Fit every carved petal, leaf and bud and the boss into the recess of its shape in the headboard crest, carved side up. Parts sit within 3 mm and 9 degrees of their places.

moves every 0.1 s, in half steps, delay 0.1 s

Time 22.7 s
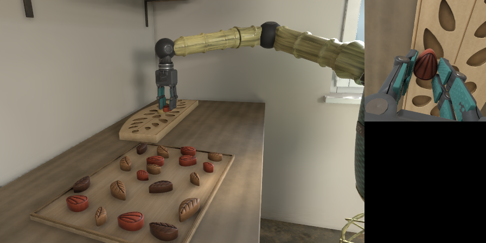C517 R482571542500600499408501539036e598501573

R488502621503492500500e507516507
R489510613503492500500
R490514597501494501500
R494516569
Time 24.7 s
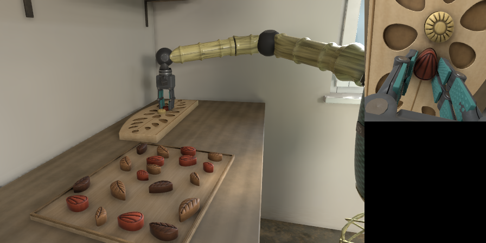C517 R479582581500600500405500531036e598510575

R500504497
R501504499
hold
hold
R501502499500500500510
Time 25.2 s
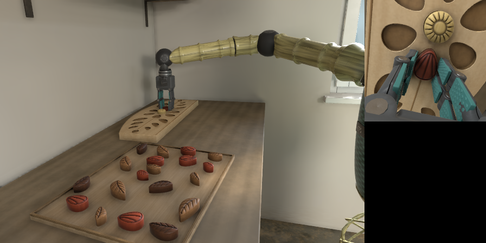C517 R479582581500600500405500531036e598510575

R500502497500500500506
R499500499
hold
R501490499
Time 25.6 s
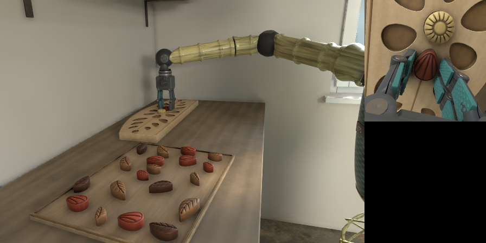C517 R479583580500600500405500531043e598510575

R501472499
R501454480500502500500
R500444442500504500500
R501454405500510500506
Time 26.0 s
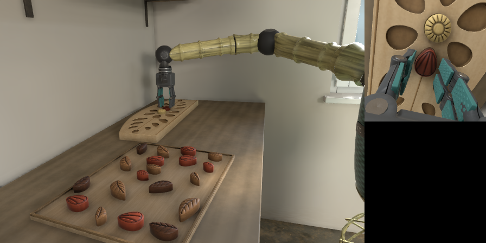C517 R479578579500600500405500532042e599508574

R503474381500520500500
R502492368500528500500
R501498364499534499500e476486484
R501500361499540499500e469486479
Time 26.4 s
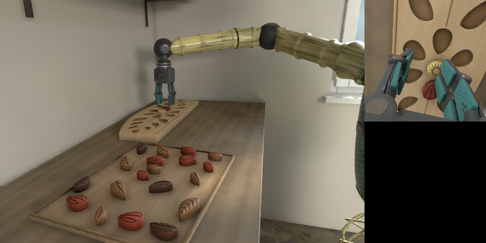C517 R479571555499600501410499545048e598501572

R501502361499542499500e468482475
R501500361499542499500e463480469
R502500363499542499500
R502500363500542500500
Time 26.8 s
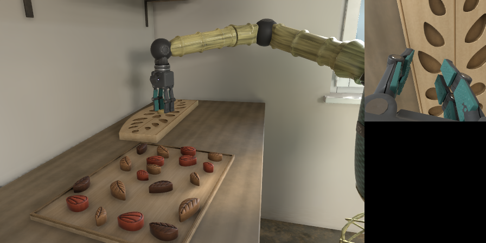C517 R479571524500600501429500570048e591497567

R501500361499542501500
R501500364497540500500
R501500364499540499500
R501500364500542500500e442480439
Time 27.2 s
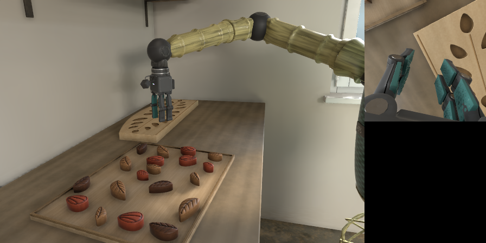C517 R479571494500600500454499589048e580491557

R501500361500542500500
R501502364497542500500
R502502366499540501500
R502508371499538501500
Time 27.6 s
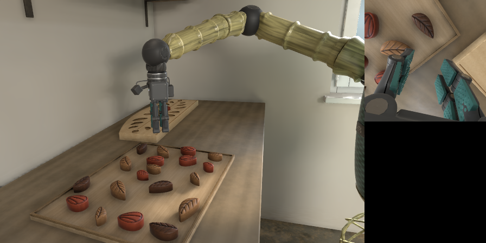C517 R479571464500600501485499599048e567486541

R500520384500532500500
R499530409499524499500
R502530441497516500500
R501518469499508501500
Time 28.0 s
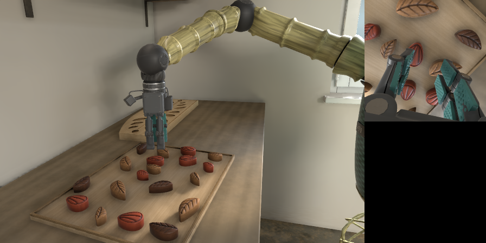C517 R480575438501600501510499600048e556483524

hold
R500502497
hold
hold
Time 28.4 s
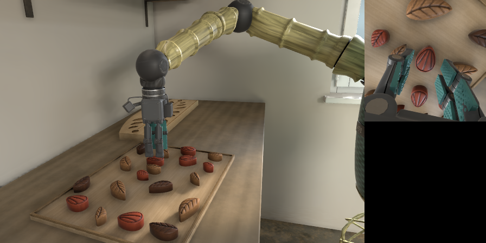C517 R480578434500600501514499599048e554484521

hold
R500510500500502500500
R499522501500504500500
R500528500500504500500
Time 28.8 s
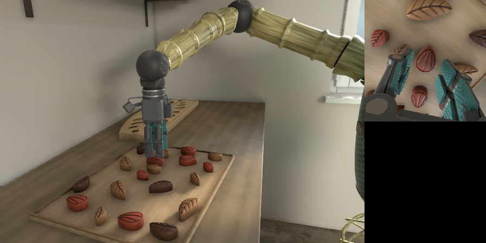C517 R480579434500600500514500599048e554484521

R500526500
R500518500
R500510500500500500481
R500504500
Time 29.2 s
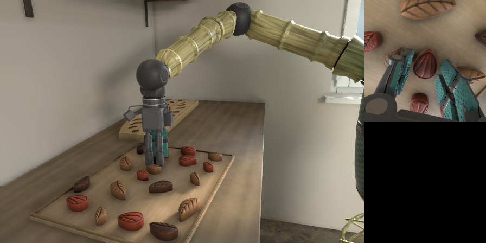C517 R480584434500600500516500599048e552487521

R500502500
hold
R500498500
R500484500
R500464503500500500490e510490510
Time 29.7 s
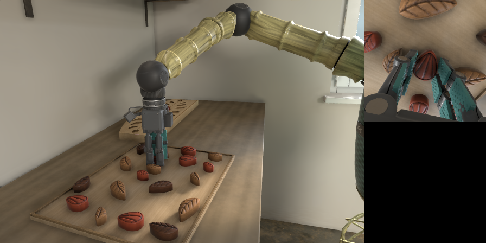C517 R480585434500600500516500599036e552487521

R502446523
R506440550500498500500
R509454585500496500500
R508474613500494500500
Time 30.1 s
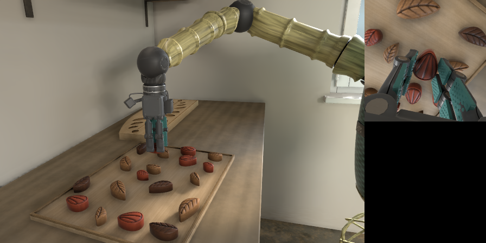C517 R480574440500600500515500599036e557483526

R508490625499492499500
R510498626499490499500
R510500623501490499500
R510498623503490500500
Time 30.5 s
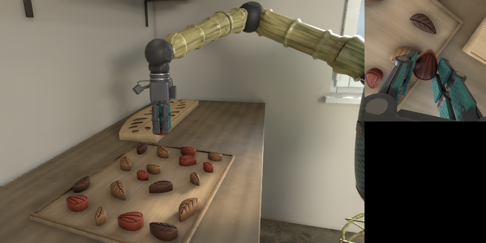C517 R482571467500600499509501600036e570484544

R510498626501490501500e562520565
R510498626500490500500e561524561
R510500626501488499500e557522554
R508498625503488500500
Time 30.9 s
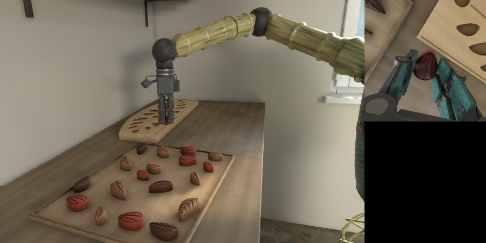C517 R485571495500600499501501600036e584488559

R510498623503490500500
R510498623500490500500
R508500625500488500500
R508500625501490501500
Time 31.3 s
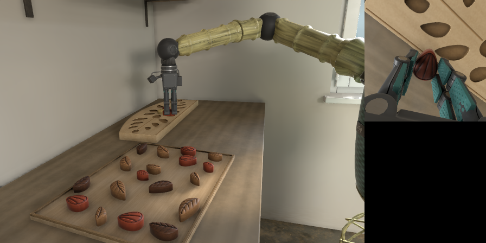C517 R487571523500600499492501600036e596493569

R510500623503490500500
R510502620503490500500e535524525
R508510613501490499500
R507516598500492500500
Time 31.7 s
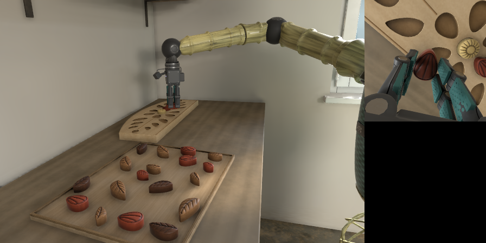C517 R489571551500600500484500599036e606497575

R504516568501494501500
R502514540
R500506517
R500502503
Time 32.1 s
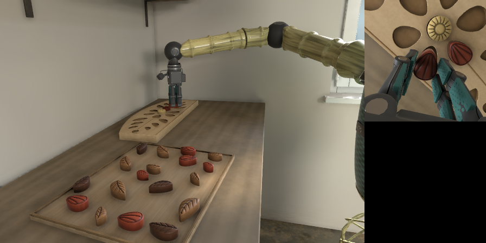C517 R490575568500600500480500598036e609501578

hold
hold
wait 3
R500496497
hold
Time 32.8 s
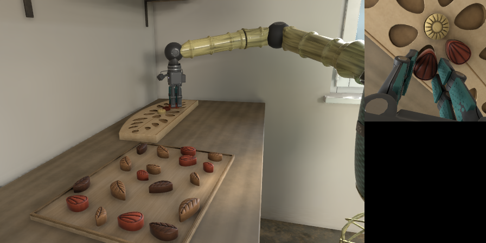C517 R490575568500600500480500598036e609501578

hold
hold
R499510499
R499522499500498500500
R499526499
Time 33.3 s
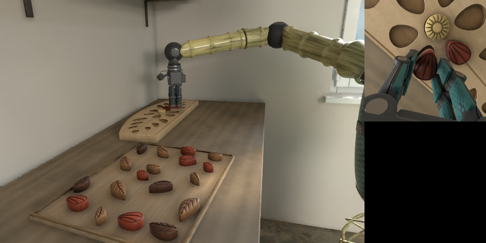C517 R490576568500600500480500598036e609501578

R499520499
R499514499
R497506497
R500502497
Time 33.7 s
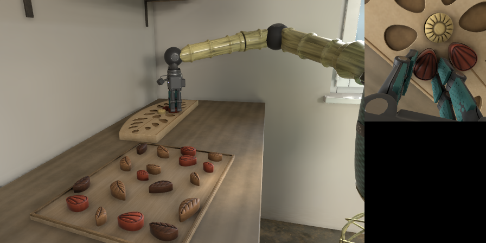C517 R490581568500600500479500598036e608503578

R503502497
R503504500
R501502504
R499502501
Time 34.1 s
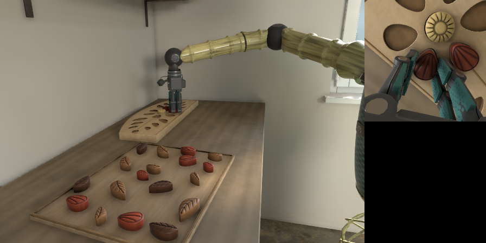C517 R490582568500600500479500598036e608503578

R500504497
hold
hold
R499502499500500500510
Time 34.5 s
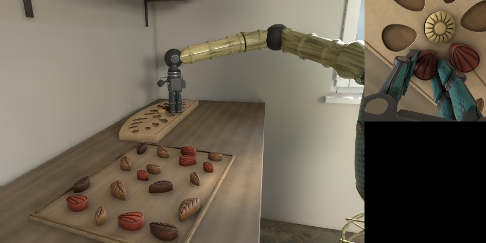C517 R490582568500600500479500598036e608503578

R499502499500500500506
hold
hold
R501490499
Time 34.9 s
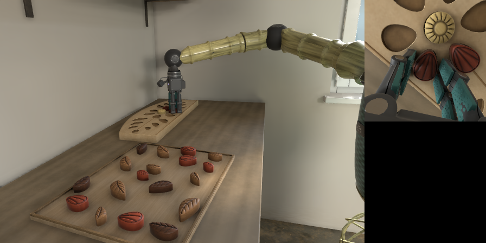C517 R490583568500600500479500598043e608503578

R501474499
R502458482
R504448455
R506454422500502500506
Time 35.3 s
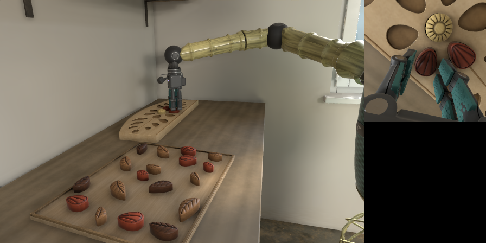C517 R490578567500600500479500598042e609501578

R508470393500504500500
R510488377501506499500e482484487
R512498373500506497500
R512502373499506499500
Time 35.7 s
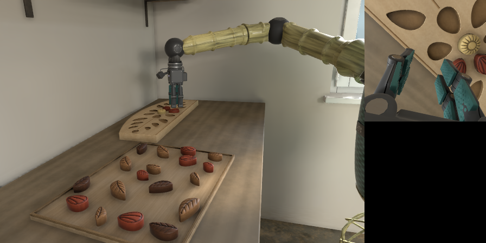C517 R492571545499600501482499598048e607496576

R510500372497508500500
R510500369499508499500
R510500372499508499500
R509498373500508500500e454482466
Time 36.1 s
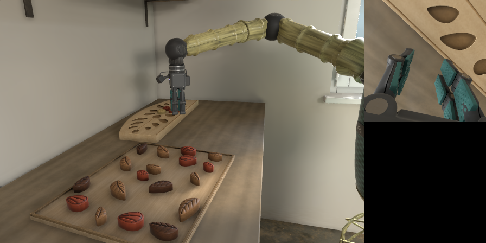C517 R494571517500600501487499599048e600491570

R510498374499508501500
R512502373497508500500
R512500373499508499500
R509498373499508499500
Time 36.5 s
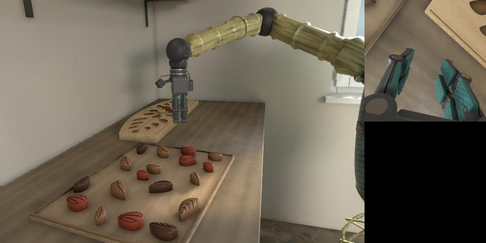C517 R496571489500600501493499600048e589487561

R509500373500508500500
R510502374499508501500e439484436
R512504373497508500500e441490435
R512512381499508499500e441490429
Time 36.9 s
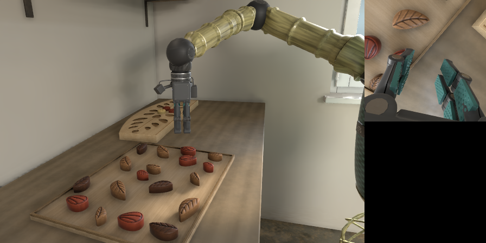C517 R498571461500600501500499600048e575481547

R508524396500506500500e445496434
R505528418499504501500
R503526448
R502518473
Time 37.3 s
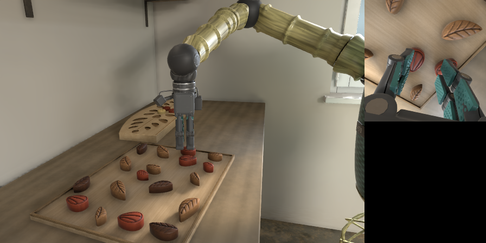C517 R500575438500600501505499600048e563480533

hold
hold
hold
R500500500
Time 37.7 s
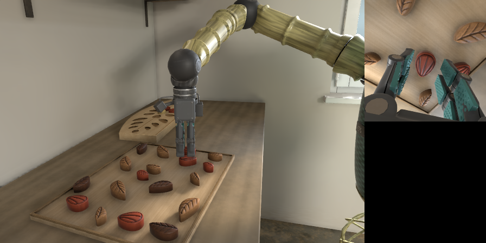C517 R501578434500600500505500600048e561480530

R500500500500502500500
R501502501
hold
hold
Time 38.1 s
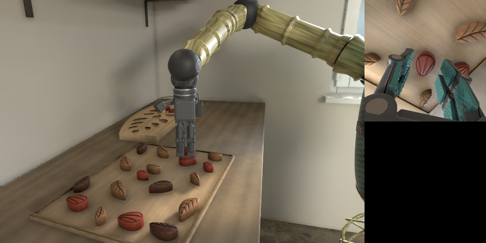C517 R501578434500600500505500600048e561480530

hold
R497510500500494500500
R494520500500492500500
R496526498500494500500
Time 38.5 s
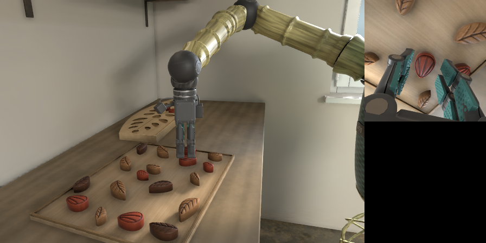C517 R500580434500600500503500600048e561481530

R499526499
R501520499
R501512499500500500481
R500506500
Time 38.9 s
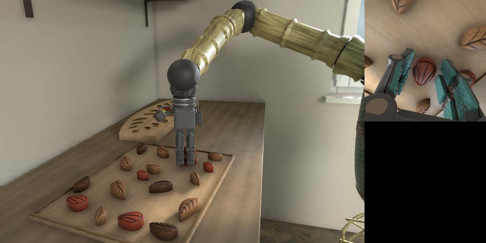C517 R500585434500600500501500600048e559484530

hold
hold
R501496499
R501480499
